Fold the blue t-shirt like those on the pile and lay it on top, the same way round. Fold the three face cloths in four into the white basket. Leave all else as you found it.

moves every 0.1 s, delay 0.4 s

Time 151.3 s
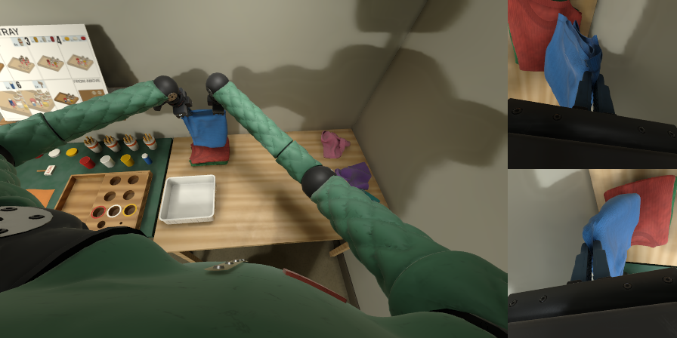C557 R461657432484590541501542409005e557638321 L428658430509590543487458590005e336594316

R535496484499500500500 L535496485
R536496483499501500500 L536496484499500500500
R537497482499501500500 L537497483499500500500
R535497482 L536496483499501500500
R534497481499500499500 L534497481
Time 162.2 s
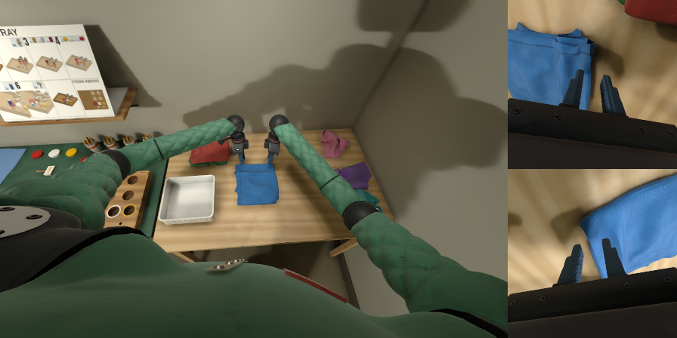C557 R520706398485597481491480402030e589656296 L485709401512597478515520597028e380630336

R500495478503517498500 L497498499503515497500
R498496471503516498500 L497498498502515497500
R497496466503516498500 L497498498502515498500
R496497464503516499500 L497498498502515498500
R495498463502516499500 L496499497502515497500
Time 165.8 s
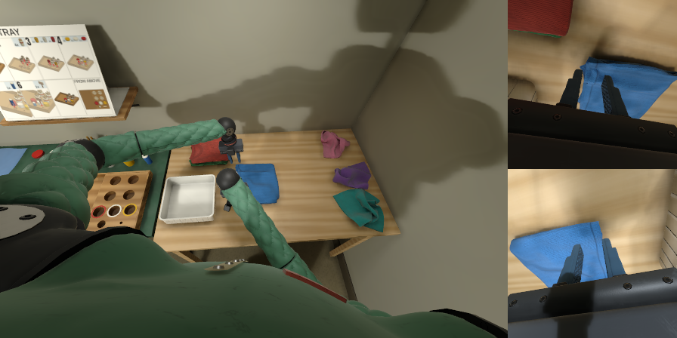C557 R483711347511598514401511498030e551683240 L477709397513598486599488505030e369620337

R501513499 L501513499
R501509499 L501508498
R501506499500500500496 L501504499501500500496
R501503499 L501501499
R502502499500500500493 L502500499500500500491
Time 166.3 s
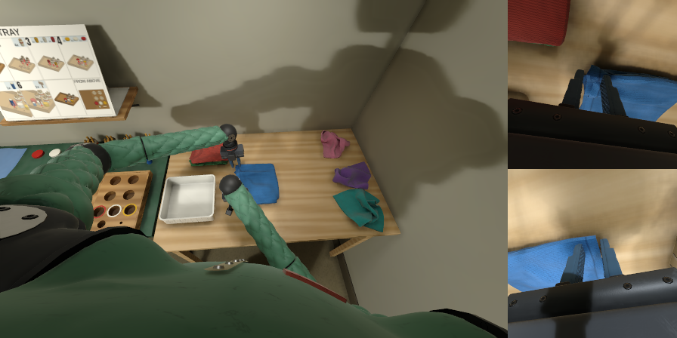C557 R483722347509599514400509498025e552683237 L477718396512598486599488505026e372624336

R503501499 L502499500
R504501499500500500493 L503498500500500500496
L503498499
R503501499500500500497 L503498499500500500496
R503501498
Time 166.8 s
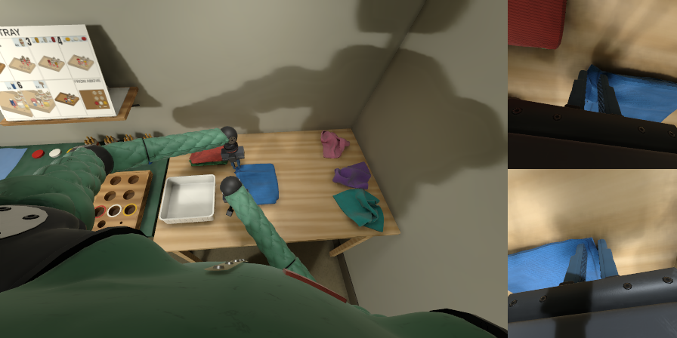C557 R483724347508599514400508498018e552683237 L478720396513598486599488505017e373625337

R503501498500500500497 L502498499501500500497
L503498499
R502501499500500500504 L503499499500500500505
hold
L501498499
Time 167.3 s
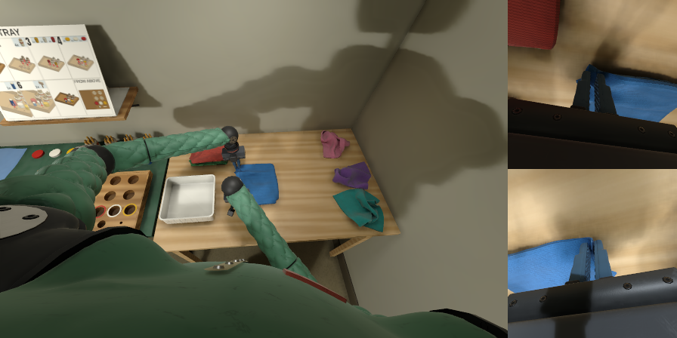C557 R484724347508599514400508499004e552683237 L479720396513598487599488505002e373625337

R501501498500500500495 L501498499500500500495
hold
hold
hold
hold
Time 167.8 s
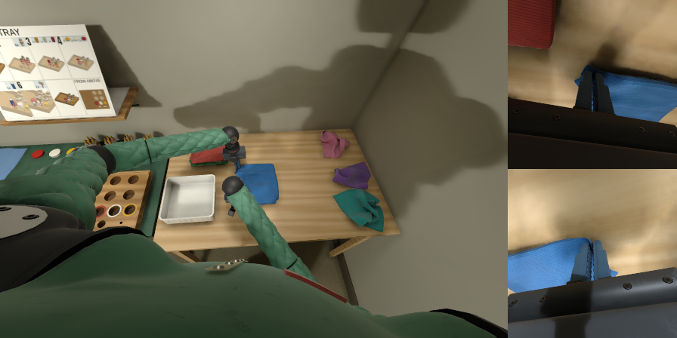C557 R484724347508599514400508499006e553683237 L480720396513598486599488505002e374625337

hold
R501500499 L500497499
R501494499 L501492499
R502486499 L502487499
R504477499 L503482499
R506472499 L504479498
R508470499 L506477498
R509473499 L508478499
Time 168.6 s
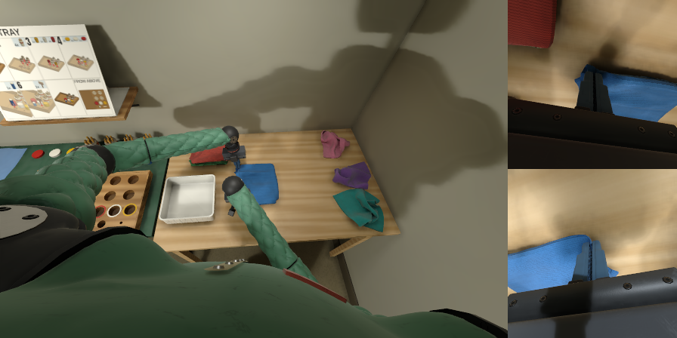C557 R485722347508599514400509499002e553683237 L480718396513598486599488505002e373624337

R506483499 L506485500
hold
hold
hold
R501498499
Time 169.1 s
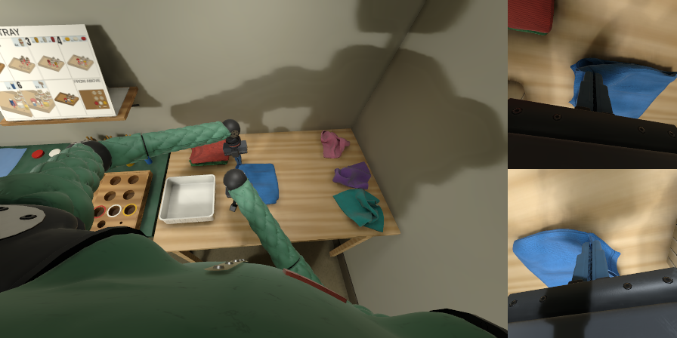C557 R488708347508599514400508499002e554683238 L483708396513598487599488505002e372621339

hold
R502498499 L501498498
hold
hold
hold
hold
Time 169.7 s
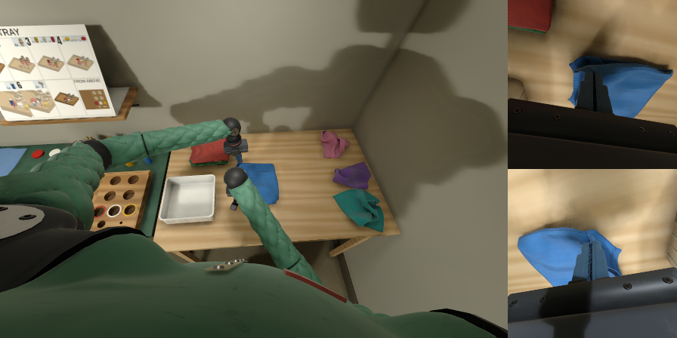C557 R488708347508599514400509499002e554683238 L483707396513598486599488505002e372621339

R503494499 L505495499500500501500e506498506
R507488499500500501500 L509490499500500502500
R512481499500499503500 L514483500500501503500
R517477499500499503500 L518477500500501503500
R522474500500500503500e512499507 L522473500500500503500
R525473500500500503500 L525473499500500504500
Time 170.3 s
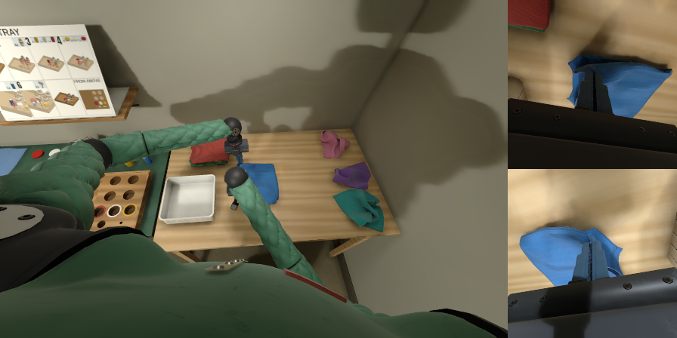C557 R490705347508599514400508499002e555683238 L485706396512598486599489505002e374620340

R528474500500499504500 L528473500500501504500
R531478500500499504500 L531476499500501504500
R533480500500500503500 L533479500500500504500
R534482500500500503500 L534482500500500504500
R536484500500500504500 L536483500500501503500
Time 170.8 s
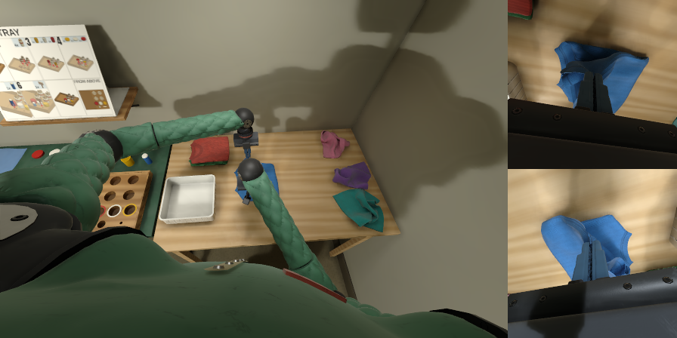C557 R501692348501599514400501497002e561683238 L496693397505599486600495503002e383618348

R537487500500499504500 L538486500500501503500
R539490500500499503500 L540489500500500504500
R540492500500500503500 L539492500500500504500
R541496500499500503500 L541494501500501504500
R539499500500499504500 L539498500501501504500
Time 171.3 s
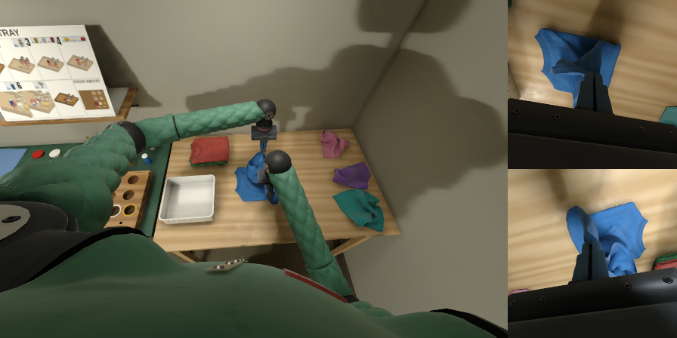C557 R520683348494599514400494496002e571683236 L515684397499599486600502502002e400618356

R540501500500499504500 L540501500501500503500
R540504500500500503500 L540503500500500503500
R539508500500500503500 L539507500500501504500
R537510500500500504500 L537510500500501504500
R536512501500500504500 L536512500500501503500
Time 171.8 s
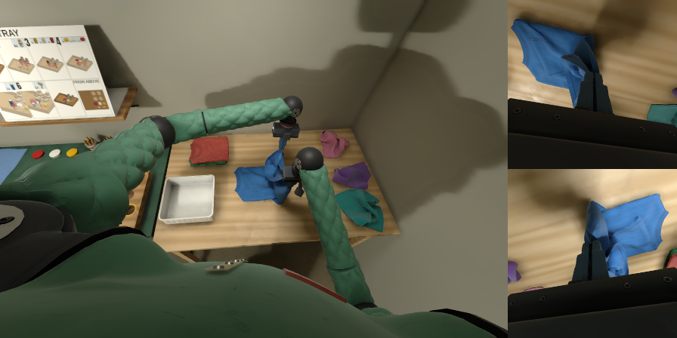C557 R542682348487598513401487495002e582682231 L537682398491599486600509502002e423619362

R533514501500499503500 L533513500501500503500
R532518500500499503500 L531516500501500503500
R529520500500500503500 L529519500501501503500
R527522500500500503500 L526522500500501503500
R524523500501499504500 L523523500500500504500
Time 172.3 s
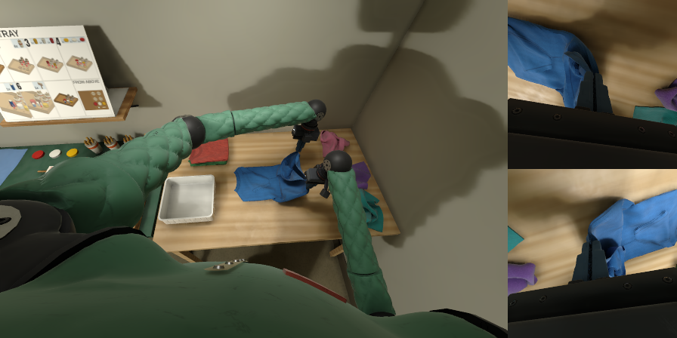C557 R562689349480597513402480494002e592680225 L557689398484598485599516501002e447620363

R521526500501499504500 L521525500501500504500e546499490
R518527499500500503500 L518526500501501503500
R514527499500500503500 L514526500500501503500
R511528500500500503500e499500501 L511528499500501503500
R507528500500500503500e497500503 L507527499501501503500
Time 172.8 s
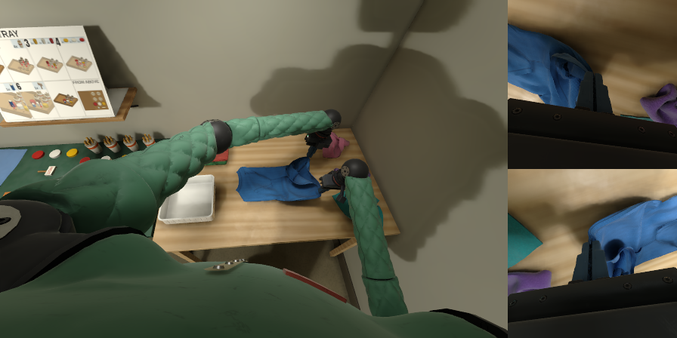C557 R576702350473595513404473493002e597678219 L571702399477596485597523500002e470620359

R504525500500499503500e497500504 L504524499501500503500
R502519499 L502518499
R500512499500500501500 L500512499500501501500
R499505499 L498505499
L498500498
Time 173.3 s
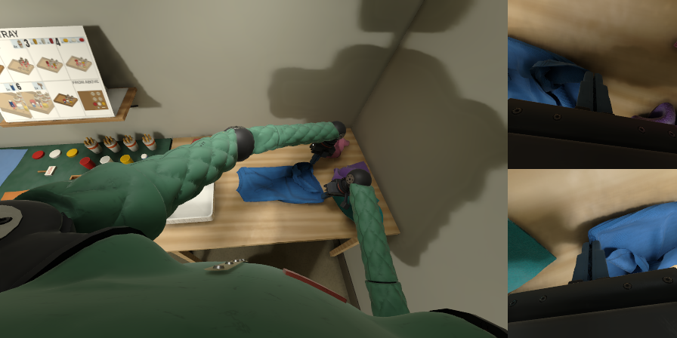C557 R582718350467593512406467493002e597678217 L577718399471595486596529499002e487622351

hold
hold
hold
hold
R499499500
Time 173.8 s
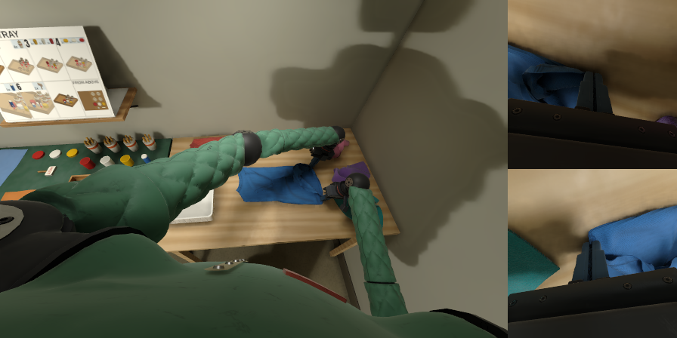C557 R582722350466593512406466493002e596679217 L577722399470594486595530498002e490623349

R498499500 L499498499
hold
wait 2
L497497499500500500510
L495497499500500500518
L494497499
